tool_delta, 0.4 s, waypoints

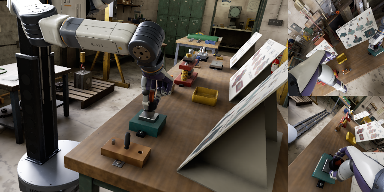R 45 261 619, 1 100 1, 42 -1 91, 39, tips 15 20 124, 24 74 125, 6 74 125, -10 40 66, -22 39 59. L 10 -76 927, 0 100 0, -94 0 35, 96, tips 15 12 123, 21 -106 124, 4 -106 125, -13 -107 122, -28 -104 102. Camera 1192, 4 36 93, 100 -10 0

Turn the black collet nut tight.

R500500500501501490482t500505499i499497499m500496499r500500499l500500500 L500501500
